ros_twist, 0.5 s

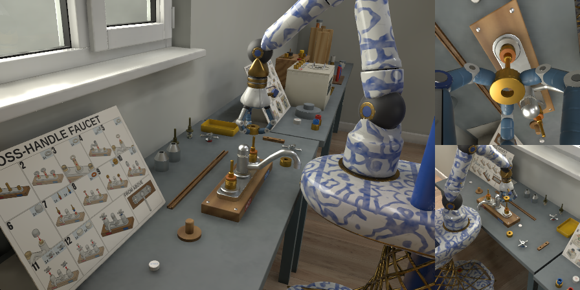R 411 -47 154, 0 0 -100, -56 83 0, 34, tips 0 -25 132, 22 13 132, -21 12 132. Base. Camera 127 1008 556, 33 -86 -38, -93 -37 5

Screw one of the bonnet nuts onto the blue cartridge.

twist: {linear: {x: -0.005, y: -0.014, z: -0.040}, angular: {x: 0.00, y: 0.00, z: 0.00}}
gripper: {position: 0.019}
thumb: {thumb_x: 0.000, thumb_y: 0.000, thumb_z: 0.000}
index: {index_x: 0.000, index_y: 0.000, index_z: 0.000}
middle: {middle_x: 0.000, middle_y: 0.000, middle_z: 0.000}
cmd_vel: {linear: {x: 0.000, y: 0.000}, angular: {z: 0.000}}
